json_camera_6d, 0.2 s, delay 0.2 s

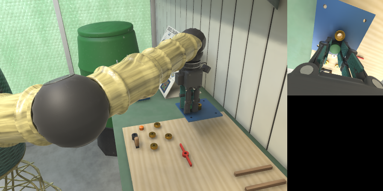R 164 35 828, 6 88 47, 23 45 -86, 27. Base. Camera 555, -6 -88 -47
{"arm": {"position": [0.164, 0.035, 0.828], "rotation": [0.972, -0.156, 0.174, 0.227, 0.450, -0.864], "gripper": 0.027}, "base": [0.000, 0.000, 0.000]}

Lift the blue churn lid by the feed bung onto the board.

{"arm": {"position": [0.173, 0.103, 0.856], "rotation": [0.972, -0.162, 0.170, 0.226, 0.451, -0.863], "gripper": 0.000}, "base": [0.000, 0.000, 0.000]}
